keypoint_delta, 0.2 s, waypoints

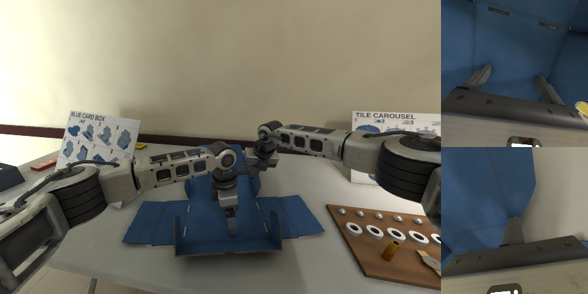R 128 356 518, -11 94 31, 99 10 6, 0. L 32 393 357, 14 99 1, 6 0 -100, 95. Base. Camera 409, 0 42 91, 100 0 0

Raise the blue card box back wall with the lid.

R501481480499500500499500500 L499514501501499494499500503 B500500500
